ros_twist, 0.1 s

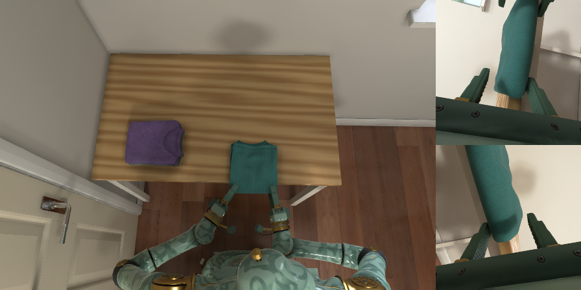R 426 -69 808, 98 19 0, 0 0 100, 62. L 430 73 808, 81 -59 -1, 0 1 -100, 62. Base. Camera 212 102 2015, 31 3 -95, 2 -100 -3

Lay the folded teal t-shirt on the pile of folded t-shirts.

right_twist: {linear: {x: -0.001, y: -0.004, z: 0.029}, angular: {x: 0.00, y: 0.00, z: 0.00}}
right_gripper: {position: 0.059}
left_twist: {linear: {x: -0.005, y: 0.000, z: 0.028}, angular: {x: 0.00, y: 0.00, z: 0.00}}
left_gripper: {position: 0.059}
cmd_vel: {linear: {x: 0.000, y: 0.000}, angular: {z: 0.00}}
